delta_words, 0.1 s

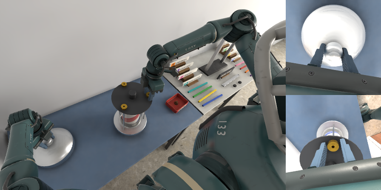R 81 486 401, -1 100 1, 39 1 -92, 33. L -360 677 239, -1 100 0, 26 0 96, 39. Base. Camera 766, 9 77 63, 99 -11 0

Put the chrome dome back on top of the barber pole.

R left 1 ccw 29 L down 2 tipaway 0 close 10 B500500500
